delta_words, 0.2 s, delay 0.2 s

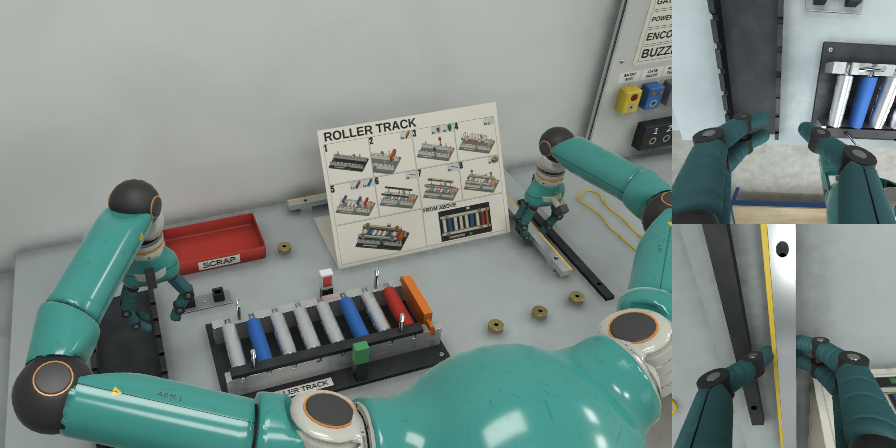R 456 976 1208, -1 100 1, -95 -1 -31, 19, tips 0 -18 144, 12 18 146, -12 18 146. L -289 830 801, 0 100 0, 95 0 31, 31, tips 0 25 145, 12 -24 147, -12 -24 147. Base. Camera 1003, 0 62 78, 100 0 0

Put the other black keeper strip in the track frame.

R left 10 up 1 near 32 tipnear 1 cw 2 close 15t500524488i500480492m500480492 L right 0 open 1t500500500i500500500m500500500 B500500500
